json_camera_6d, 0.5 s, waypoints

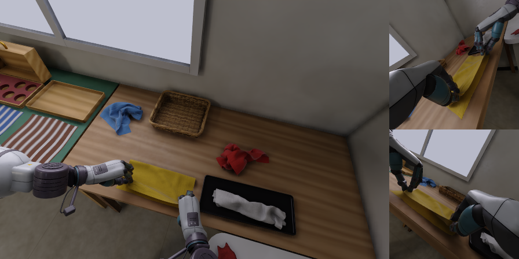R -45 274 714, -20 12 97, 4 -99 13, 0, tips 20 48 154, 30 62 155, 5 60 154. L -266 196 747, 18 45 87, -83 55 -11, 0, tips 22 -48 154, 31 -66 156, 6 -63 155. Base. Camera 777, 7 -58 -81
{"right": {"position": [-0.045, 0.274, 0.714], "rotation": [-0.979, -0.061, -0.195, 0.037, -0.991, 0.125], "gripper": 0.000, "thumb": [0.020, 0.048, 0.154], "index": [0.030, 0.062, 0.155], "middle": [0.005, 0.060, 0.154]}, "left": {"position": [-0.266, 0.196, 0.747], "rotation": [0.534, 0.702, -0.472, -0.826, 0.552, -0.114], "gripper": 0.000, "thumb": [0.022, -0.048, 0.154], "index": [0.031, -0.066, 0.156], "middle": [0.006, -0.063, 0.155]}, "base": [0.000, 0.000, 0.000]}

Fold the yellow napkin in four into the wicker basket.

{"right": {"position": [-0.047, 0.277, 0.717], "rotation": [-0.977, -0.076, -0.200, 0.050, -0.990, 0.130], "gripper": 0.000, "thumb": [0.023, 0.065, 0.148], "index": [0.029, 0.051, 0.150], "middle": [0.006, 0.055, 0.152]}, "left": {"position": [-0.267, 0.200, 0.752], "rotation": [0.537, 0.708, -0.459, -0.824, 0.556, -0.107], "gripper": 0.000, "thumb": [0.023, -0.066, 0.148], "index": [0.030, -0.053, 0.151], "middle": [0.006, -0.058, 0.152]}, "base": [0.000, 0.000, 0.000]}
